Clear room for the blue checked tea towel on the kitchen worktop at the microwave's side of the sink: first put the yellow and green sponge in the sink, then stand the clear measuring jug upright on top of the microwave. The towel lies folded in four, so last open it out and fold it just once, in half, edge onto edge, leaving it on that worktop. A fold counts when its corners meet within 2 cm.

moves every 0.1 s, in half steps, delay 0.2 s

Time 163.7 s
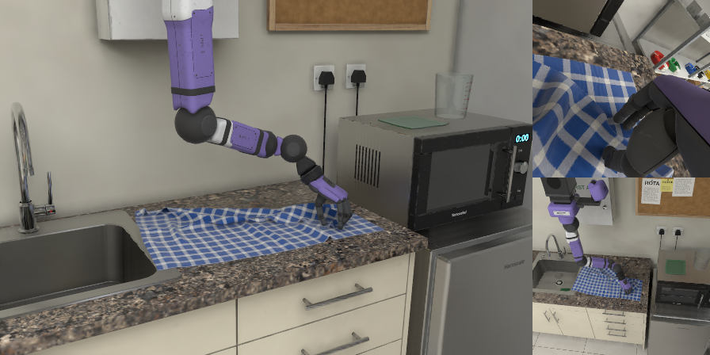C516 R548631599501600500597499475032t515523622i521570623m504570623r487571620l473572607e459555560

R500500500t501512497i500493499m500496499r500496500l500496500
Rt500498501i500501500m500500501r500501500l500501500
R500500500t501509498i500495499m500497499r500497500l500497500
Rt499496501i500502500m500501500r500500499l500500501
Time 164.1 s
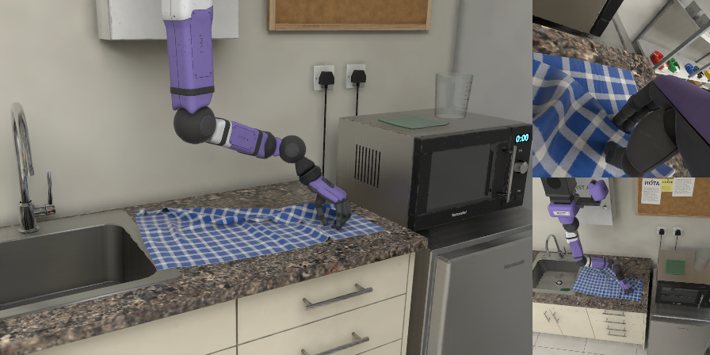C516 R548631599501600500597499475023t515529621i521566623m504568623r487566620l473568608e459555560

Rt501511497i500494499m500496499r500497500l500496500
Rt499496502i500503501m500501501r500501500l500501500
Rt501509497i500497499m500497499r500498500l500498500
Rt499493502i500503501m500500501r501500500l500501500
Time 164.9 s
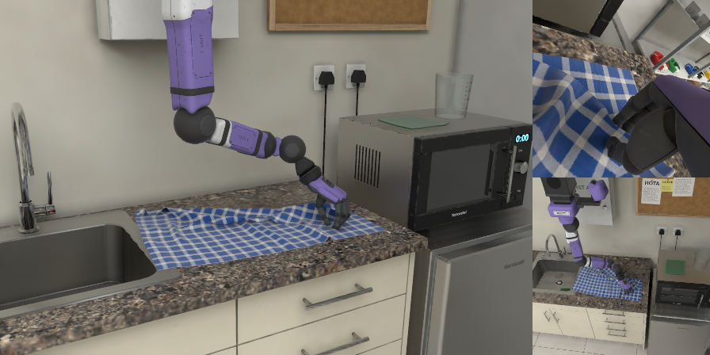C516 R548631599501600500597499475016t515533621i521564623m504565623r488563619l473565608e459555560

Rt500503500i500497500m500498500r500497500l500497500
Rt502514493i500489497m500496499r500497500l500497500
Rt504526485i499483494m501491496l500497500
Rt504528482i499481493m501490496r500497500l500497500
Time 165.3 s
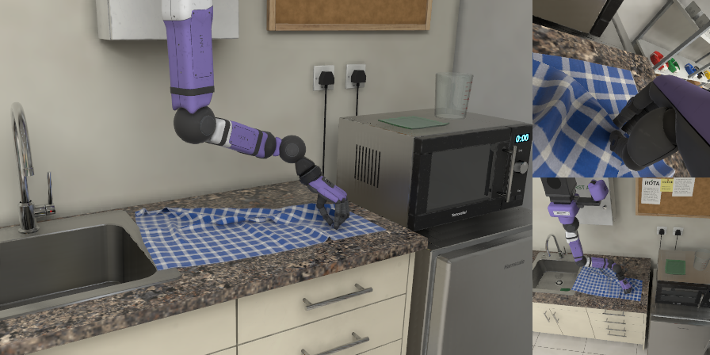C516 R548631599501600500597499475004t516541619i521560622m504562622r488561619l472563608e459555560

Rt505528482i499479492
Rm500492497l500498500
Rt505529481i498476491m500490497r500497500l500497500
hold
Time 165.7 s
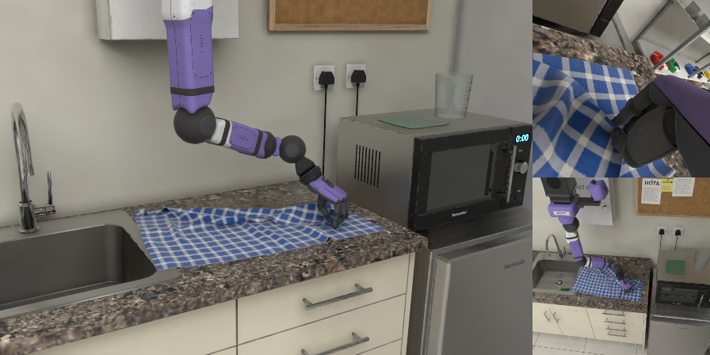C516 R548631599501600500597499475000t517547617i522559622m505556620r488557619l472559608e459555560

hold
Rt504529480i500474490m501491496r500498500l500498500
Rt504530479r500498500
Ri499474489m500491495l500498500
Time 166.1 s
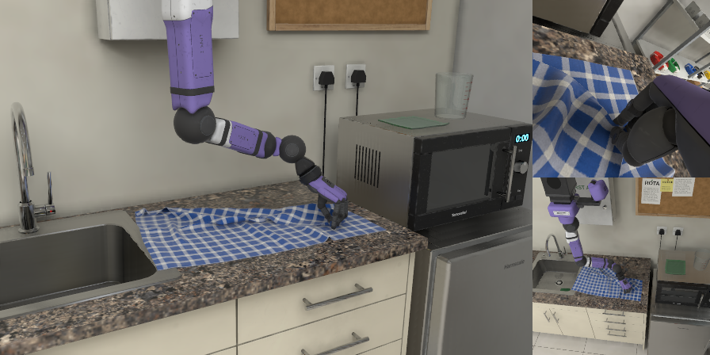C516 R548631599501600500597499475000t518547618i521560622m505554621r488553620l472555607e459555560

hold
hold
hold
R501476504500496500500m502493497
R500452513500490500500
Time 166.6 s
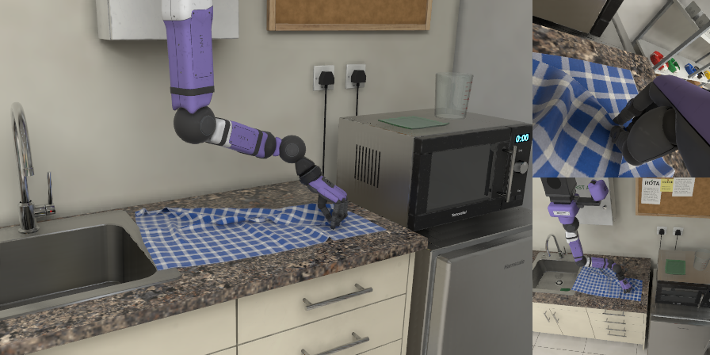C516 R548631599501600500597499475000t518548618i521561622m503552620r488552620l472554607e459555560

R501440519501486502500
R501440523501486502500
R505444531501484504500r500499500
R504450541499482504500
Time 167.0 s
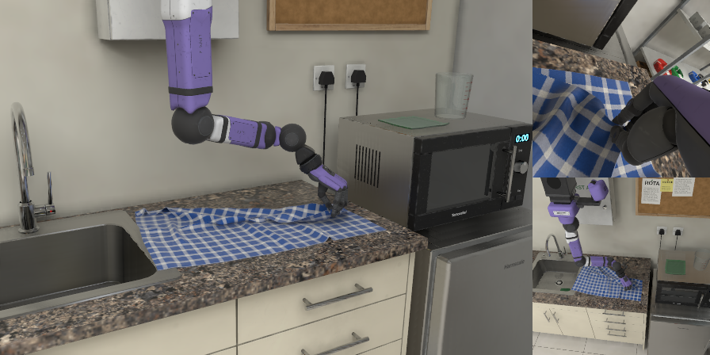C516 R548622602501600501598500482000t518548618i521561622m504552621r488552620l472554607e458555559

R505456545499480504500
R503462545498480506500
R503476530499486504500
hold
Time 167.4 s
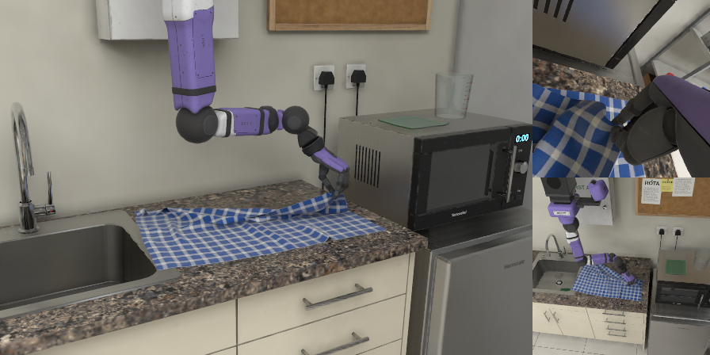C516 R548612610498600500600502495000t518548618i521561622m505552621r488551620l472554607e460555561

hold
hold
hold
hold
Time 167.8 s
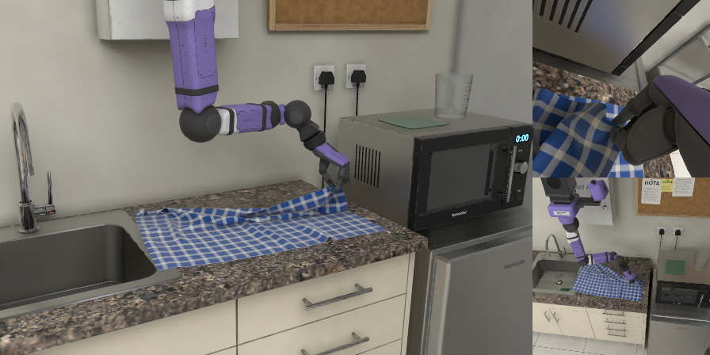C516 R548609613497600500600503499000t518548618i521561622m505552621r488551620l472554607e462555563

hold
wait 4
R496472526506490493500
R495444553513482485500
R492430567516478480500
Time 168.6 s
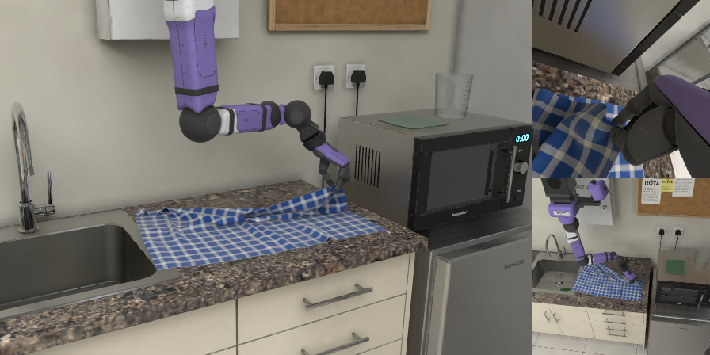C516 R549609613497600500600503499000t518548618i521561622m505552621r488551620l472554607e462555563

R492436569516478482500
R487452578513476485500
R482470587510474488500m500492496
R477488591505472491500
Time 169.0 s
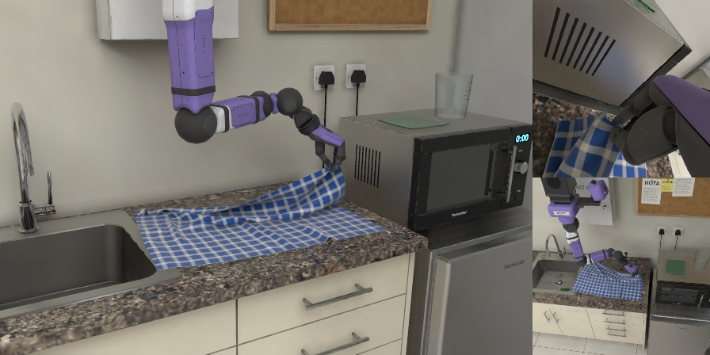C516 R547596626509599511598490514000t518548618i521560622m505552621r488551620l472554607e460555561

R474500593502472492500
R472510592501474496500i498473489
R471518589499474498500
R473526590499474498500
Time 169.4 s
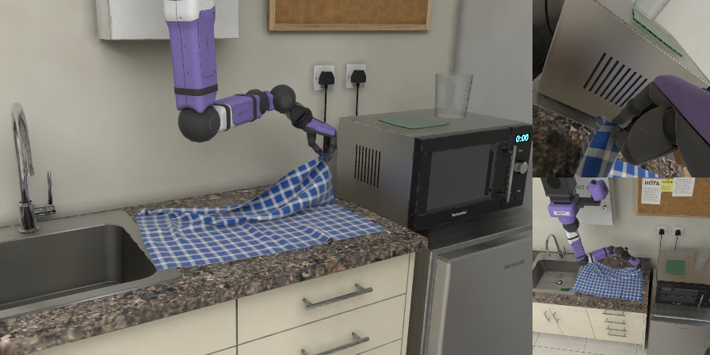C516 R543594645513598515593483533000t518548618i521560622m503552621r488551620l472554607e461555564

R474532588496476499500t504530479l500499500
R473540582496478501500
R476546580493478502500
R476558572493478504500
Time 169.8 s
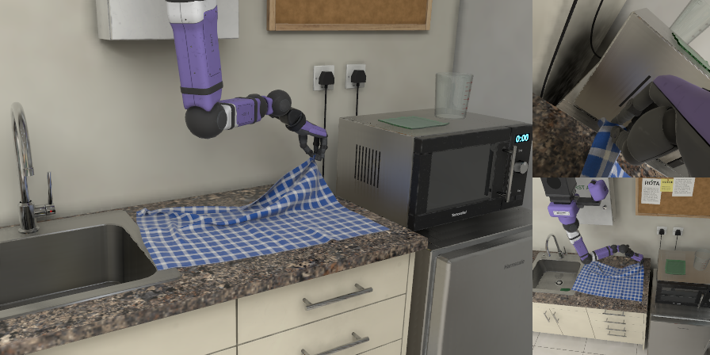C516 R538600664511598515586483549000t518549618i522560622m503552621r488551620l472553607e465555571

R481562570490480505500
R485572558487482509500
R489578551484484510500
R495582536484488512500
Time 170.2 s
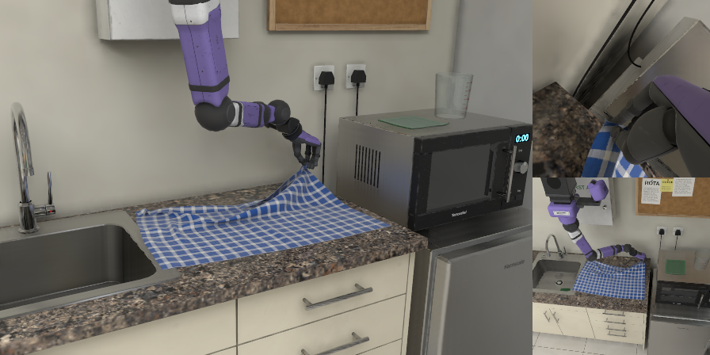C516 R533612678507599509578489562000t518549618i522560622m503552621r488551620l472553607e469552582

R498574527484490512500
R502546513489494509500r500499500
hold
hold
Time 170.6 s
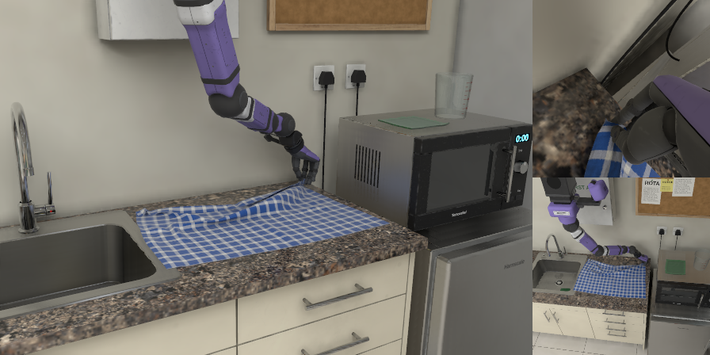C516 R532627685498600498573502569000t518549618i522560622m503552621r488551620l472553607e476546596

hold
hold
hold
hold
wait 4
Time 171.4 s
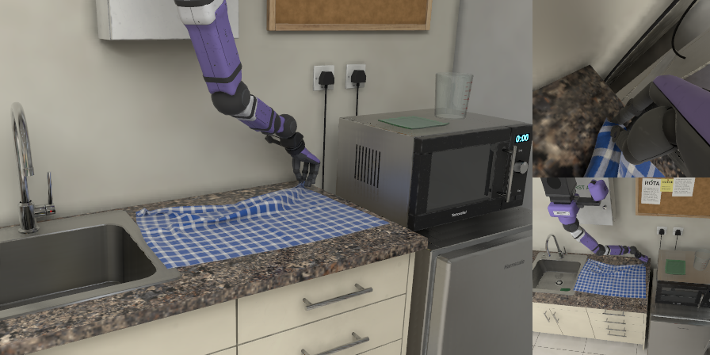C516 R532628685497600497573504569000t518549618i523561622m503552621r488550620l472553607e478545598

Ri497472488
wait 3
R511502505
R524502511
R531502516
R529502513
R519502508
hold
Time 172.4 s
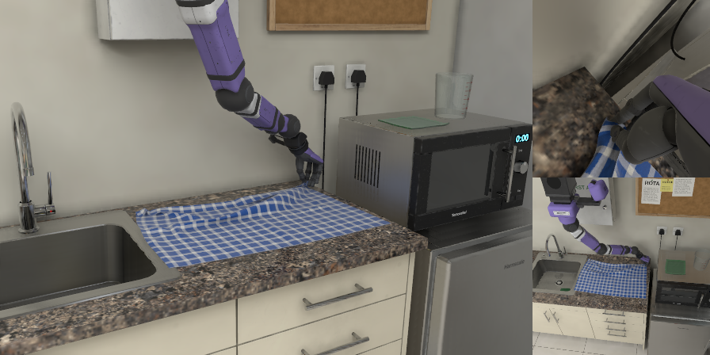C516 R536629687498600497572504569000t518549618i523561622m503552621r488550620l472553607e481543602

hold
hold
hold
hold
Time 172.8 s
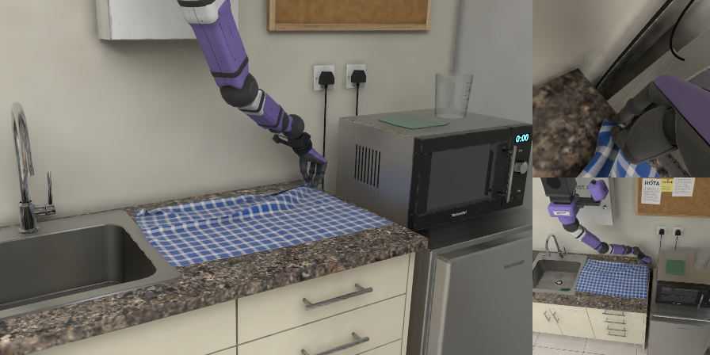C516 R538629688497600497572504569000t518549618i523561622m503552621r488550620l472553607e483541604

hold
Rt503529480i497473489
Rt501519488i497479492m501497498r500504500l500503501
Rt499498499i498493498m501506501r500510501l500509501
Rt498483504i500503500m501513502r500512500l501510501
Rt497479504i500504500m500514502r500508500l501510500
Rt497479504m500512502r500507499l501507500
Rt499492502m500504501
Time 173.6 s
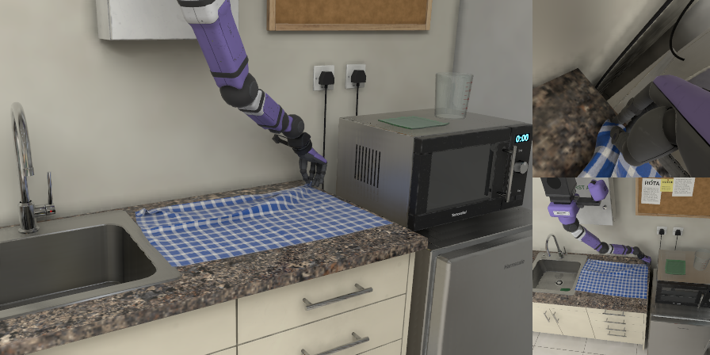C516 R538629688498600497573504569000t517545618i521561622m504557621r488559620l472560608e483541604

Rt500499500m500499500l500502500
R499500502500498500500t501500500i500502501m500500499r500503500l500502500
R494500513500488500500m500501500l500502500
R491498524500478500500t500497500i500503500m500504500r500504500l500505500
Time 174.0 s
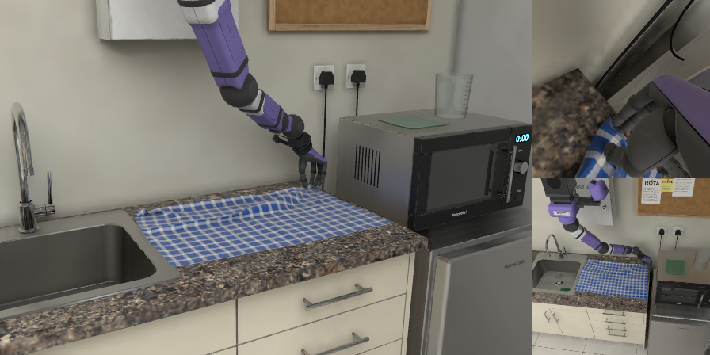C516 R538629688498600497573504569023t515528622i521566623m504567623r488565619l473567608e483541604

R489492528500474500500i500502500l499504500
R491482524500478500500t500497500i500502500m500503500r500503500
R489468507500486500500t500496500i500503499m500503500r500503500l500503500
R491456489500496500500t500498500m500502500
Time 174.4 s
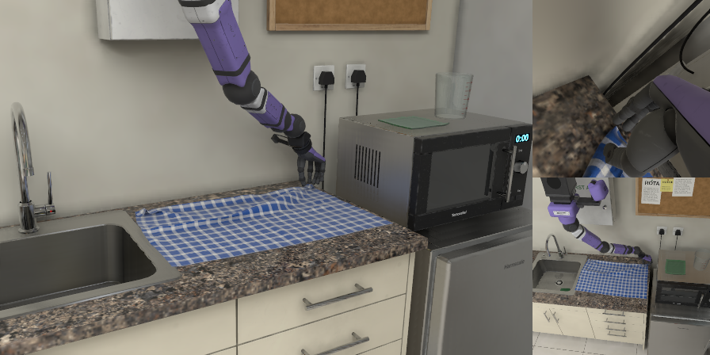C516 R537628692498600497563503577027t515527622i521569624m504569623r488569619l473571608e485539606

R493448469500504500500t500495500i500505499m500505500r500505500l500505499
R494444465502510501500
R495462475m500503500
R497486491
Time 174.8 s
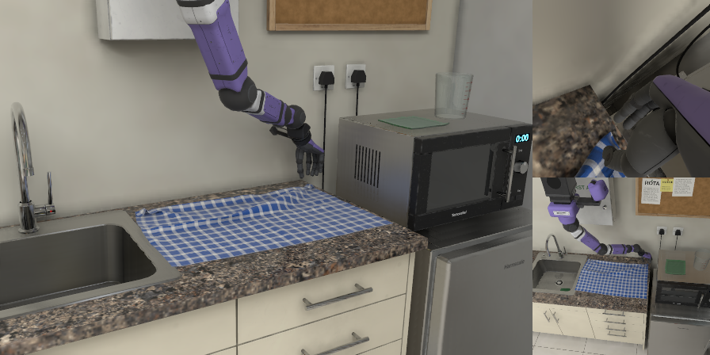C516 R535620691499600497560503580034t515523622i521572623m504572623r487573619l473574608e481544600

R500498500
hold
R498500493t500498500i500502500m500502500r500502500l500502500
R490498457503496497500
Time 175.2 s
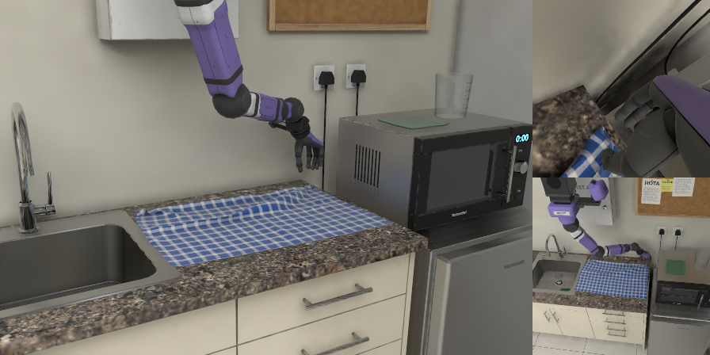C516 R534615687498600498562503578039t515520622i521575623m504575623r487576619l472577607e479546595

R477496416509492492500t500496500i500504500m500503500r500503500l500503499
R470498384509490490500t500497500
R469492386509490490500t500496500i500504500m500503500r500503500l500504499
R471492387507492492500
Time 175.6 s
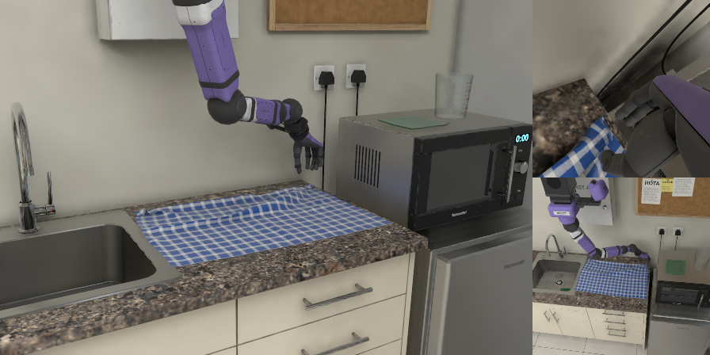C516 R532614679501600500560500580044t515518622i521577623m504577623r487578619l472579607e474551585

R470496384504494493500t500497500i500503500m500504500r500504500l500503499
R472500385502496494500
R474502386499498496500t500496500i500503500m500504500r500504500l500503499
R476506386497500497500
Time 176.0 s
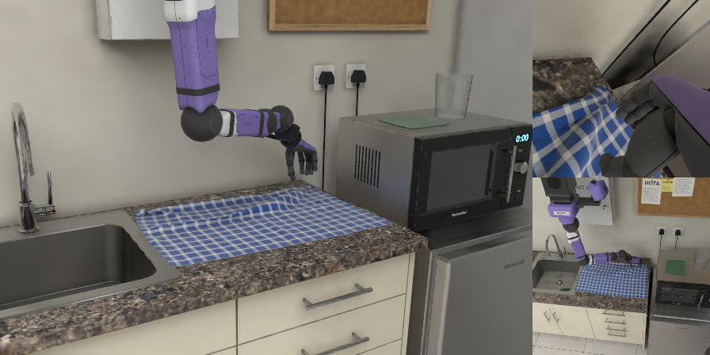C516 R526613656507600505555492583051t515515622i521581623m504581623r487581619l472583606e461555562

R476508386496504499500t500496500i500503500m500503500r500503500l500503499
R477512389496508501500i500503500
R479514389495512503500t500497500i500504500m500503500r500503500l500503499
R481516388494518505500m500503500r500503500
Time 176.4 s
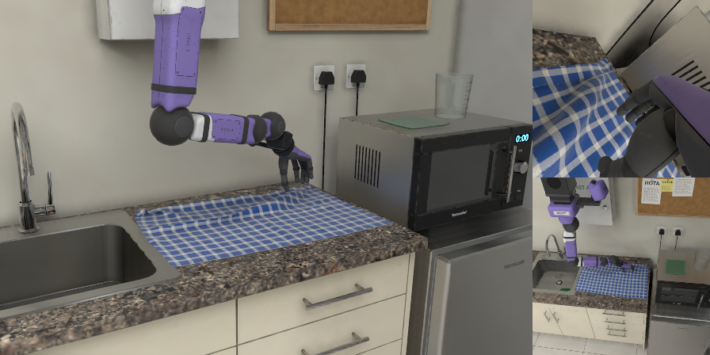C516 R521614633509599504555491583058t515511622i521584623m504584623r487585619l472586605e446554548

R481518388494522507500t500497500i500503500m500503500r500504500l500503499
R481518388496528507500t500497500i500502500m500503500
R485518391498532508500t500496500i500503500m500503500r500503500l500503499
R483518397498536508500m500503500r500503500
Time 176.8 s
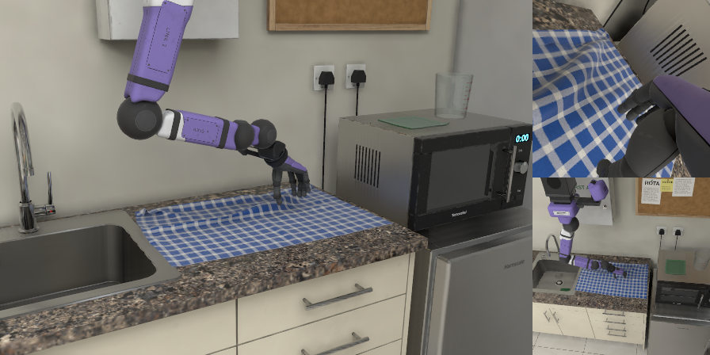C516 R517617610507600500565496576065t515508622i521588623m504588623r487588619l472589604e429549545

R488514409498540506500t501497500i500503500m500503500r500503500l500503499
R488512415498540506500t501497500i500503500m500503500r500503500
R490512422500540506500t500496500i500504499m500504500r500504500l500503499
R490512428501540504500
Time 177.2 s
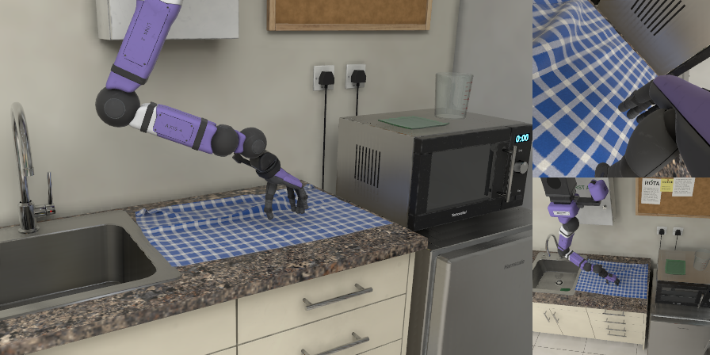C516 R513620589501600498581500558072t515504622i521591622m504591623r487592619l472592603e415544557

R490510434501536504500t500498500
R492506458501524502500
R499502483
hold
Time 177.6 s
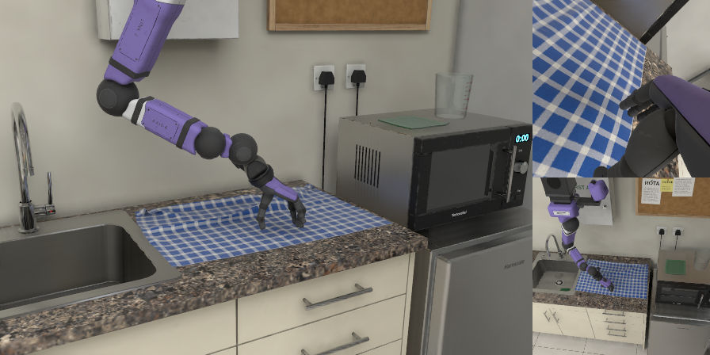C516 R510623574497600499594503534079t515501622i521595622m504595623r487596619l472594602e412541575

hold
R488520505
R474540509499500498500
R474546509
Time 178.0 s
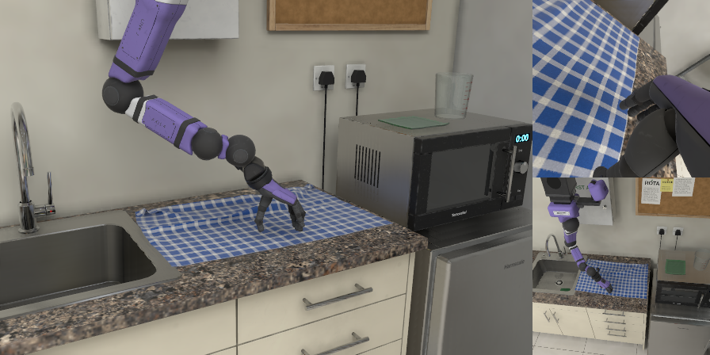C516 R510623572497600499595503530079t515500622i521595622m504595623r487596619l472594602e413541579

R489536503501500498500
R502520499
hold
hold
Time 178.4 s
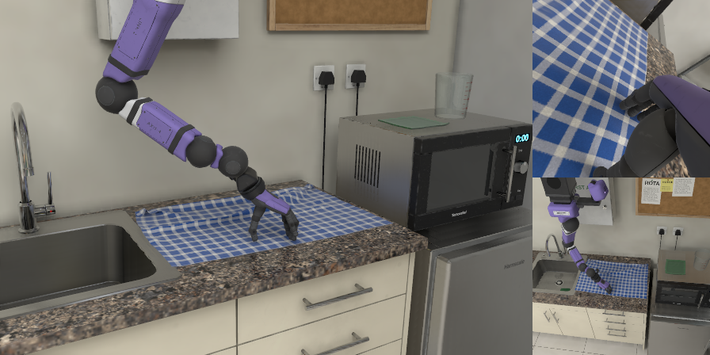C516 R506631573498600499595502530079t515500622i521595622m504595623r487596619l472594602e411541576

hold
R503504490m500502501
R510504480499498502500
R517502472
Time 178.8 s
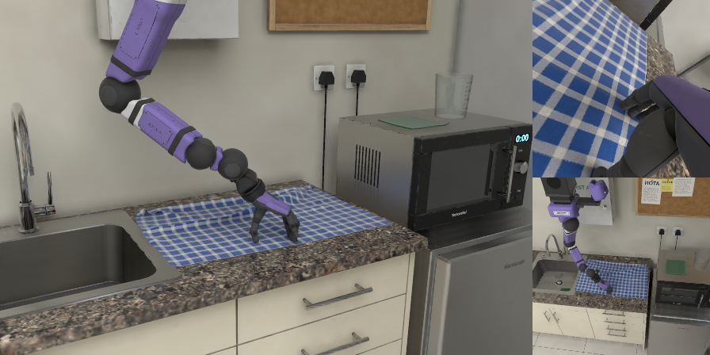C516 R507631573499600499595501530079t515500622i521595622m504594623r487596619l472594602e412541577

R517502463501498502500
R521502458501496502500m500501500
R521502456
R517502459499496504500
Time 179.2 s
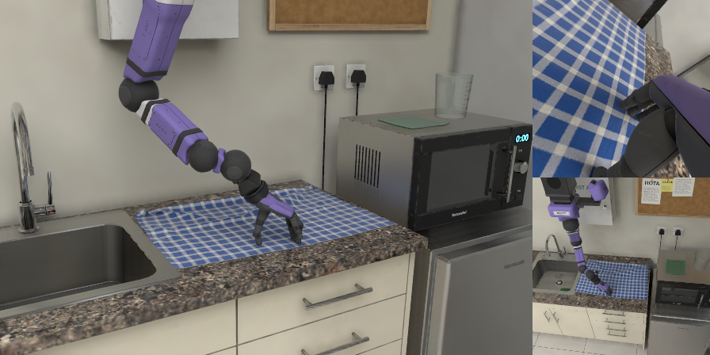C516 R509631568500600499595501531080t515500622i521595622m504596623r487596619l472594602e423543590

R510502474m499499500
R504502487499500502500
hold
R498502499m499498500
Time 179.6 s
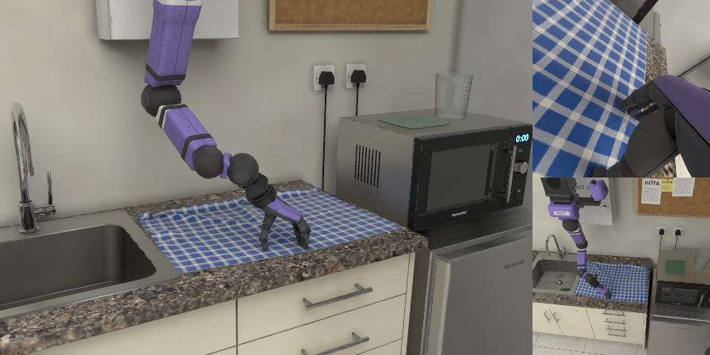C516 R513631561499600499594501534081t515500622i521595622m505597623r487596619l472594602e434546592

Rm499498500
R499492502498498501500t500501500m499499500r500497500l500498501
R500456513490494497500t500509500i500495501m500497500r500494500l500496502
R504424528485486493500t500519500i499491502m500495501
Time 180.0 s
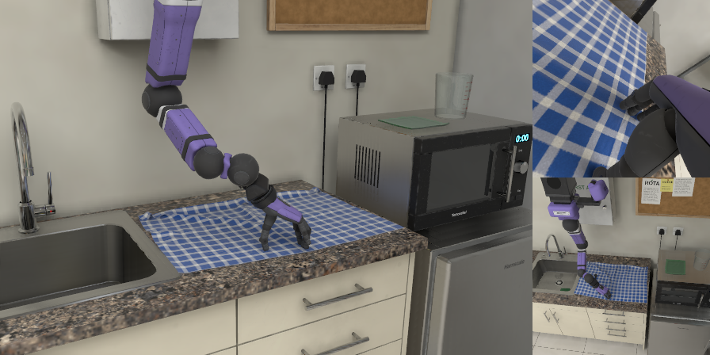C516 R513631561499600499594501533080t515500622i521595622m504596623r487596619l472594602e434546592

R505424547486476492500t501529497i499485502m501492500
R512448558490468493500t500501500i500499500m500497500r500497500l500497501
R512474571495464496500t500486500i500506499m500501500r500502500l500502499
R513488575499462498500t499482501i501508499m500502500r500502500l500502499
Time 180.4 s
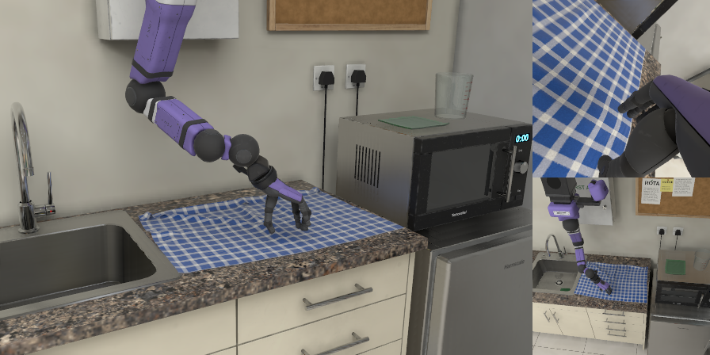C516 R514619566503600491591501542056t515517622i521586623m504591623r487590619l472590604e422543589

R516494580499462498500
R516496584501466498500t500498500i500499500m500499500r500499500l500499500
R515498590501468498500r500499500
R516496593503472497500t500501500i500498500m500498500r500498500l500503499
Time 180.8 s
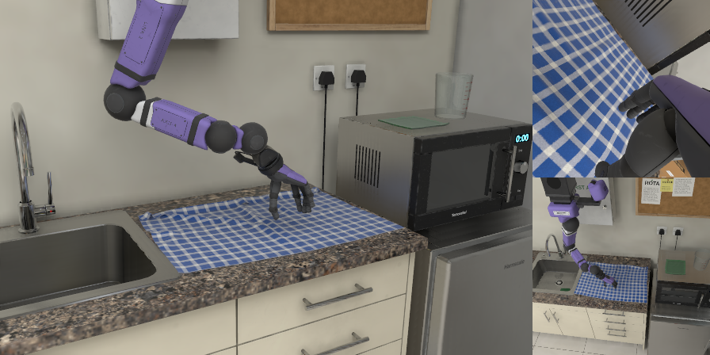C516 R517616581508599490577500564071t515505622i521591622m504591623r487591619l472592603e416545569

R517496597503474497500l500500501
R519494604502480499500t500502500i500499501m500498500r500498500l500504499
R520494608504484499500l500496501
R522494609506490500500t500502500i500498501m500498500r500498500l500498501
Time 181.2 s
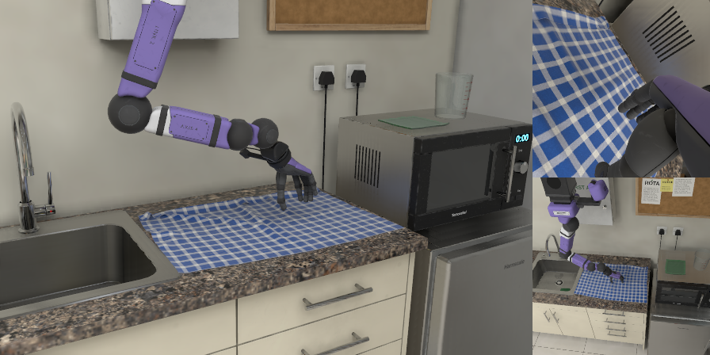C516 R521615600511599493563499578069t515505622i521589622m504590623r487590619l472593603e425549552

R522498609506496502500t500506500i500495501l500496502
R522498609505500504500t500501500i500498500m500498500r500498500l500503499
R522498607505504506500t500510499i500496500m500497499l501497501
R525500606505508506500t500499500i500501500m500498500r500498500l501498501
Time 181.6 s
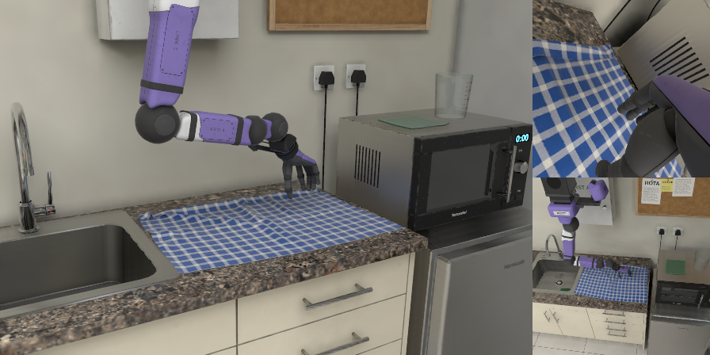C516 R525614622511599497557497582064t515508622i521587623m504588623r487588619l472590604e442553548

R526502608505510506500t500505500i500499500m500498500l500496501
R526504608504514507500t501515498i500493500m500494500r500498500l500497501
R528504607502518509500t500501500i500501500m500499500
R528504607500520508500t501510498i500495500m500496499r500498500l500498501
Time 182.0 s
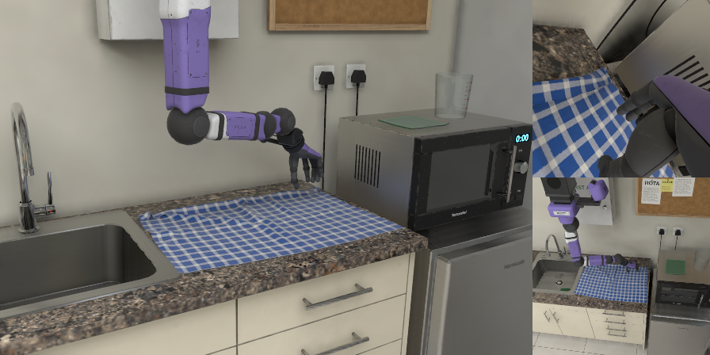C516 R530614644507600499561496580058t515512622i521585623m504585623r487586619l472588605e458555558

R528504607498520508500t499492501i500504500m500501500
R526504602495520509500t500504499i500497500m500497500
R519502570496514505500t499493501i500505500m500501501
R508500530499506502500t500494500i500500499m500501500
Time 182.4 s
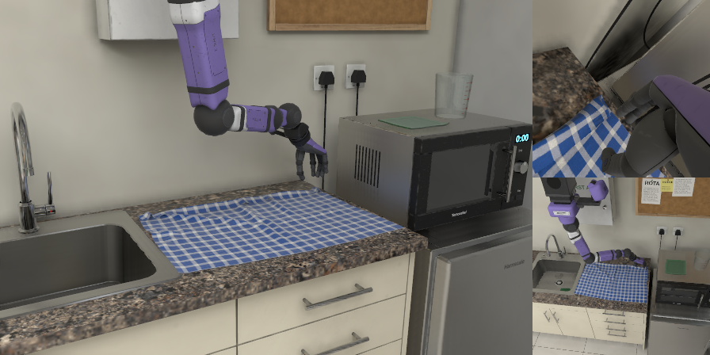C516 R536615666500600499571501571045t516521621i521581624m504581622r487584619l472585606e470553578

Rm500502500
hold
R500502500
R507520498501512498500
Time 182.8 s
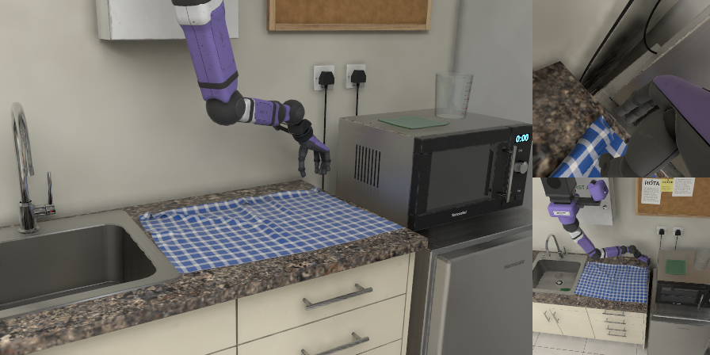C516 R538616675497600498575504566054t515514622i521583623m504582623r487584619l472585606e475550588

R515538498504524495500
R521548500504530493500
R521546500504530493500
R515530500504520495500
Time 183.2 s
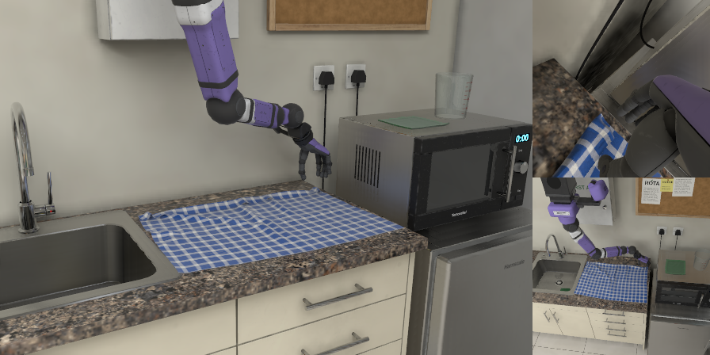C516 R539619675499600499580502560055t515513622i521583623m504583623r487584619l472585606e475549589

hold
R501502498500502500500
R500500500
R500502500t500499500i500501500m500501500r500501500l500501500
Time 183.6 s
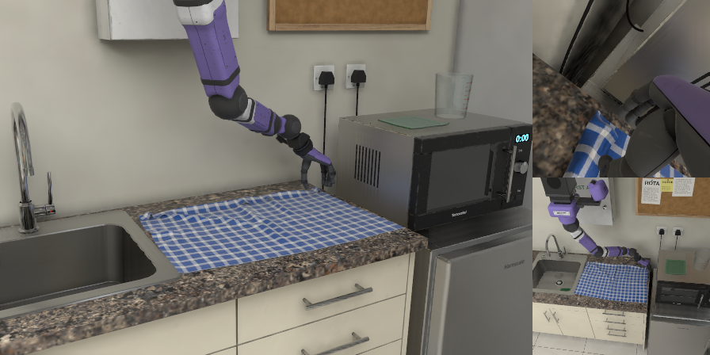C516 R542626675502600501588498548055t515513622i521583623m504583623r487584619l472585606e476547594

R500512500
R498522501
R498526499t500499500m500501500
R498526499
